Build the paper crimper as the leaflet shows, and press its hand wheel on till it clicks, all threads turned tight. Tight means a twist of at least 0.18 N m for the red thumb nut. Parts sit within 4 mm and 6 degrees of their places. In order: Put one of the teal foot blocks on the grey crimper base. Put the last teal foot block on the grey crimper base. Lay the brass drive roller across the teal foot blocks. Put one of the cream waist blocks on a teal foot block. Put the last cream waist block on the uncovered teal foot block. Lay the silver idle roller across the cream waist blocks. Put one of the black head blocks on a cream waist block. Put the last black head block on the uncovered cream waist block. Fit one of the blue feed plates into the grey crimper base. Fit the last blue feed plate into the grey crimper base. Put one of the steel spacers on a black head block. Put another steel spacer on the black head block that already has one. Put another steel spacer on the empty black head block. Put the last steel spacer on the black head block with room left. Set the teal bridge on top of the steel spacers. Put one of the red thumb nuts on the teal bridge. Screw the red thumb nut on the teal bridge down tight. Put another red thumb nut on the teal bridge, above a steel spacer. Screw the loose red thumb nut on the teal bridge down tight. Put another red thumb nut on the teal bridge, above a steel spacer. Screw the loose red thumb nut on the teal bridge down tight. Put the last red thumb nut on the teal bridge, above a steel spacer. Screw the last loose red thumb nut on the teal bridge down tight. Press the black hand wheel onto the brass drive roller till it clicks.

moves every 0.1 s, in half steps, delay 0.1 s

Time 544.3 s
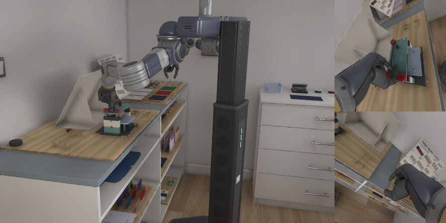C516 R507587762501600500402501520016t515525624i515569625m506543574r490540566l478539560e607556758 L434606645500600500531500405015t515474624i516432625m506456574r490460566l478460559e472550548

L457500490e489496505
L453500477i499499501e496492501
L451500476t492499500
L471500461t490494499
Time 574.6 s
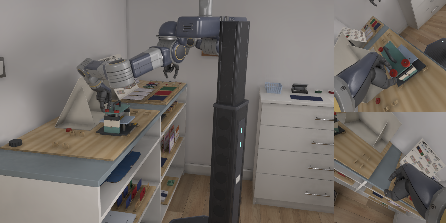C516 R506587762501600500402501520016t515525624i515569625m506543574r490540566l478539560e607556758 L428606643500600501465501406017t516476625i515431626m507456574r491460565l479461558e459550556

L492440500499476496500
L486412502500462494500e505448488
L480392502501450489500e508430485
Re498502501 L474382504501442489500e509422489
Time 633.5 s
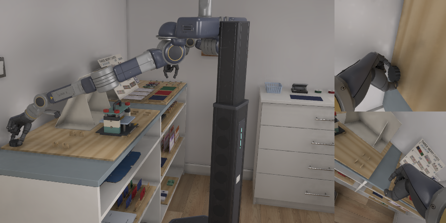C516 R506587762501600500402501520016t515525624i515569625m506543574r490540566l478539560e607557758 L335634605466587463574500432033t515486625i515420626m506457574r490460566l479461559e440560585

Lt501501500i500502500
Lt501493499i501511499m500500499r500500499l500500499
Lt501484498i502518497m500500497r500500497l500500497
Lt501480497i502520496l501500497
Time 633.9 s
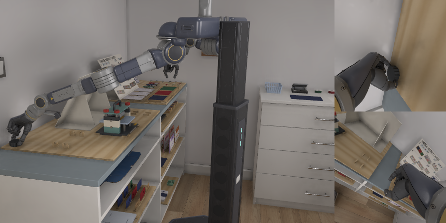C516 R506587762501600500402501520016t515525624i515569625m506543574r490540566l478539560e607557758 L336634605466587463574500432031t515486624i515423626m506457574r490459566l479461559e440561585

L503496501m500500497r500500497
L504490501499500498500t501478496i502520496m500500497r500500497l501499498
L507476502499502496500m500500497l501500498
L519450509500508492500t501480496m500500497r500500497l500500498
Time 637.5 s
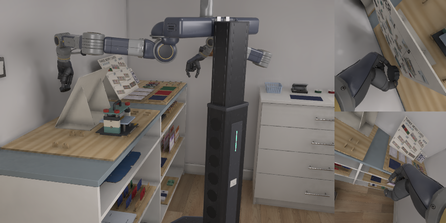C516 R540587769501600500411501546016t515525624i515569625m506543574r490540566l478539560e636557738 L373588675485591461498460408030t515485624i515424625m506455563r490457556l478458551e425528611

Lt501482497i502518496
Lt501481497i502519496
Li502518496
hold
Lt501482497
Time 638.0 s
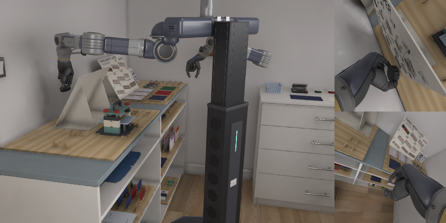C516 R540587770501600500411501546016t515525624i515569625m506543574r490540566l478539560e636557738 L373588675485591461498460408030t515484624i516424625m506455563r490457556l478458551e425528611

Le498532501
Le495558504
Re499500503 Li501517497e499562509
Le500558513
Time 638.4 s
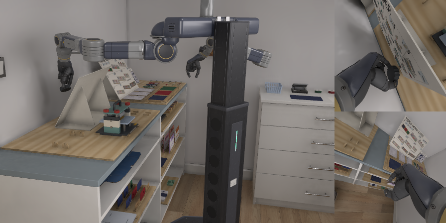C516 R540587770501600500411501546016t515525624i515569625m506543574r490540566l478539560e636557738 L373588675485591461498460408030t515485624i516425625m506455563r490457556l478458551e425534611

Le502560518
Lt501484498i502516497e503560524
Lt501485498i502515497e504554528
Lt501486498e506550532
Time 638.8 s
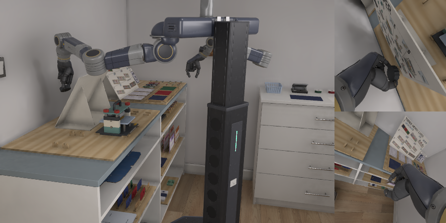C516 R540587770501600500411501546016t515525624i515569625m506543574r490540566l478539560e636557738 L373588675486591461498460408030t515484624i515424625m506455563r490457556l478458551e425548615

Li502514498e507546536
L502498499t500486498e507540537
Le511540541
Le512538545
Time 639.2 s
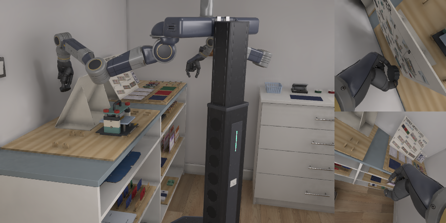C516 R540587770501600500411501546016t515525624i515569625m506543574r490540566l478539560e636557738 L373588675486591461498460408030t515484624i515424626m506455563r490457556l478458551e427558621

Le514534544
Le512528546
Le513524548
Le515520548
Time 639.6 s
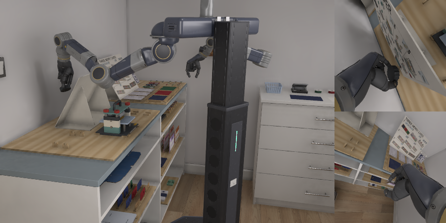C516 R540587770501600500411501546016t515525624i515569625m506543574r490540566l478539560e636557738 L373588675486591461498460408030t515484624i516424626m506455563r490457556l478458551e429566631

Le515516550
Le515512550
Le515508550
Le515504550
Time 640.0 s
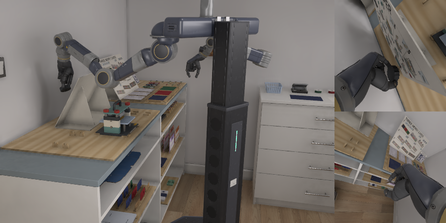C516 R540587770501600500411501546016t515525624i515569625m506543574r490540566l478539560e636557738 L373588675486591461498460408030t515484624i516424626m506455563r490457556l478458551e433570641

Le516500552
Le518498551
Le517494549
Lt502487499i501513498e517490547
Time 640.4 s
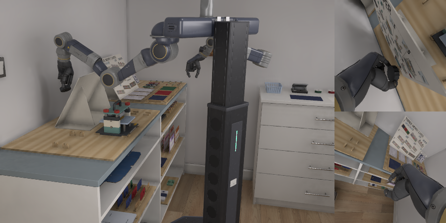C516 R540587770501600500411501546016t515525624i515569625m506543574r490540566l478539560e636557738 L373588675486591461498460408030t515484624i516424626m506455563r490457556l478458551e437571652

L504494499e513486542
L506482500497502499500e506482527
L511472501495504497500
L511470501495504497500t500488498
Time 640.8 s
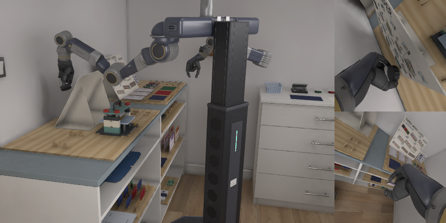C516 R540587770501600500411501546016t515525624i515569625m506543574r490540566l478539560e636557738 L374585675486591460497459409030t516484625i515424626m506455563r490457556l478458551e439568660

L510472499496504499500
L510472499496504499500i501512498
L506468500t500487498i501513498e504468532
L506468500497504499500e522444571
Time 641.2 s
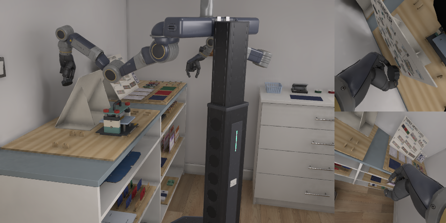C516 R540587770501600500411501546016t515525624i515569625m506543574r490540566l478539560e636557738 L375579675486589457494456410030t516484624i515424626m506455563r490457556l478458551e438565661

L513474502494506495500e526440569
L516476503494506495500e516460539
L518456503492506496500e514442538
L522432504490508495500e522406550
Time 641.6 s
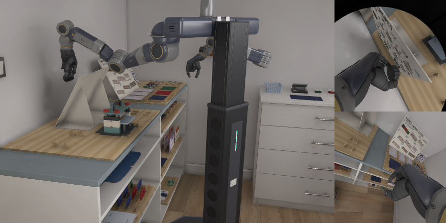C516 R540588770501600500411501546016t515525624i515569625m506543574r490540566l478539560e636557738 L378573676486588455490454412030t516484624i515424626m506455563r490457556l478458551e442555673

L530416508487512493500e531382551
L538408507485516492500e537372539
L547402509482518491500e546368526
L559428509481518493500e561398529
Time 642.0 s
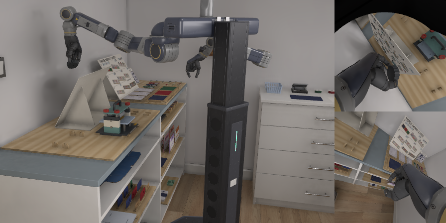C516 R540587770501600500411501546016t515525624i515569625m506543574r490540566l478539560e636557738 L384555677487585448478447418030t516484624i515424626m506455563r490457556l478458551e449531683

L575466506482516495500e579442540
L592510505480516496500e598474551
L606542503480516496500e621488553
L612558503478516496500e629494544
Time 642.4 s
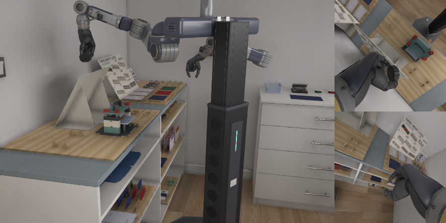C516 R540587770501600500411501546016t515525624i515569625m506543574r490540566l478539560e636557738 L402551679482577439466437430030t516484624i515424626m506455563r490457556l478458551e466516692

L614562502478518496500e628510534
L613562500478518496500e627534525
L613562499480516498500e620546515
L611562499480516498500e618550503
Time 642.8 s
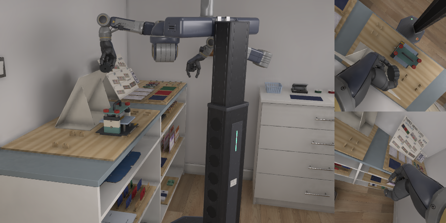C516 R540587770501600500411501546016t515525624i515569625m506543574r490540566l478539560e636557738 L423562679476568431457429444030t516484624i515424626m506455563r490457556l478458551e495518700

L611562499480516498500
L611562501480516496500
L609562502480516496500
L590568508480516498500
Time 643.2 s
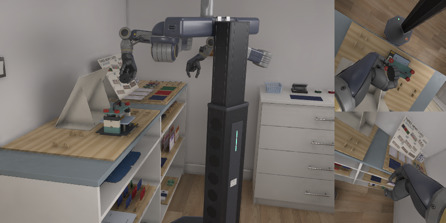C516 R540587770501600500411501546016t515525624i515569625m506543574r490540566l478539560e635557738 L451577680466556425449422464030t516484624i515424626m506455563r490457556l478458551e521530698

L566574517481516500500e558548471
L528586531482516502500
L495594545482516503500
L476602551483516505500
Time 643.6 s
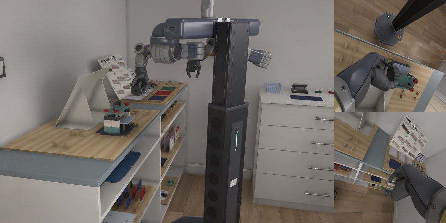C516 R540587770501600500411501546016t515525624i515569625m506543574r490540566l478539560e635557739 L461594685456544422447417483030t516484624i515424626m506455563r490457556l478458551e535543692

L469606554483518505500e449564510
L466604552485518505500e438558509
L466598546485516505500e432556504
L469580522487514504500e442548501
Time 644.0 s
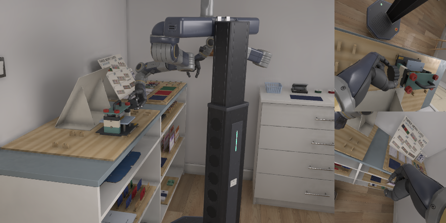C516 R540587770501600500411501546016t515525624i515569625m506543574r490540566l478539560e635556738 L454617698444531423449414502030t516484624i515424626m506455563r490457556l478458551e525557694

L472558496492510502500
L479532473496506501500
L485510459
L493500463
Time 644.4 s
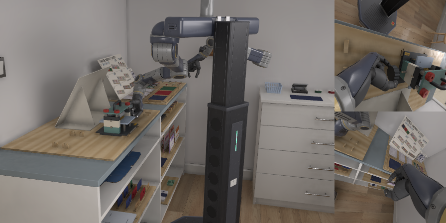C516 R540588770501600500411501546016t515525624i515569625m506543574r490540566l478539560e635557738 L449628696439524424451414512030t516484624i515424626m506455563r490457556l478458551e516566693

L495498476
L496498489
Lt499487498
hold
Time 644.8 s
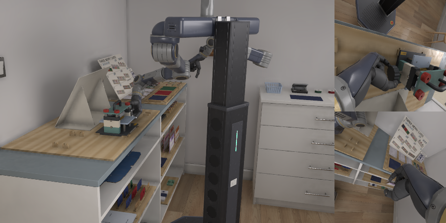C516 R540587770501600500411501546016t515525624i515569625m506543574r490540566l478539560e635557738 L448627692439525425451414511030t516484624i515424626m506455563r490457556l478458551e519567692

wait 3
L499500496
Lt501488499
hold
hold
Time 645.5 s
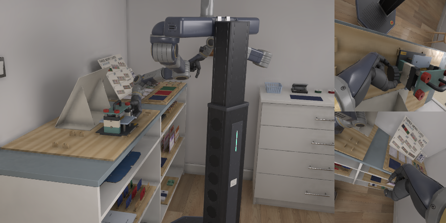C516 R540587770501600500411501546016t515525624i515569625m506543574r490540566l478539560e635557738 L448627692439525425451414511030t514484624i515424626m506455563r490457556l478458551e519567692

L501500496503500501500
L500500494
L502500493502498499500t502489498i501512498
L500500494
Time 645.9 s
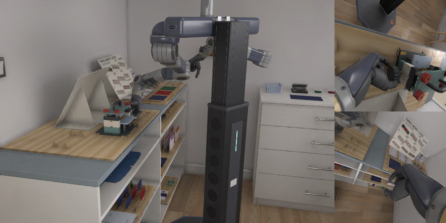C516 R540587770501600500411501546016t515525624i515569625m506543574r490540566l478539560e635557738 L448628691439525425451413510030t514484625i515424626m506455563r490457556l478458551e519567691

L500500492i501511498
L499500490t500487498i501513498
L498500488t501485498i502515497
L498498488t501484498i502516497
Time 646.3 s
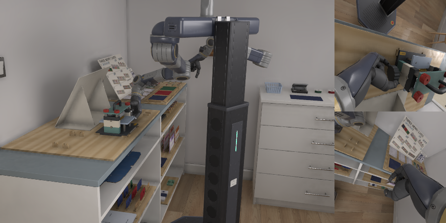C516 R540587770501600500411501546016t515525624i515569625m506543574r490540566l478539560e635557738 L447628690440526424451413509030t515484624i515424625m506455563r490457556l478458551e520568691

L498498488
L498498488
L498500488
L496500487
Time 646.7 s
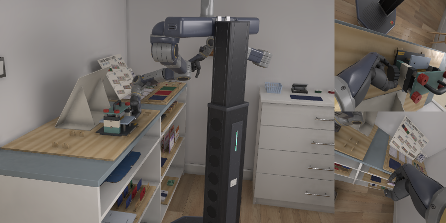C516 R540588770501600500411501546016t515525624i515569625m506543574r490540566l478539560e635557738 L447628688440526425451413509030t515484624i515424625m506455563r490457556l478458551e521568691

L496498487
Lt501486498i501515497
hold
hold
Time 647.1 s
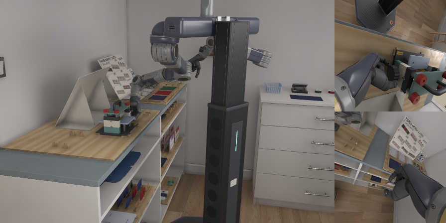C516 R540587770501600500411501546016t515525624i515569625m506543574r490540566l478539560e635557738 L447628687440526424451413509030t515484624i515424625m506455563r490457556l478458551e521568690

Li502515498
hold
R494504494500498500500 Lt501487498
R482514489500496500500 Li502515497
R461534483500492500500t500508500i500492500 Lt501488499i502514498
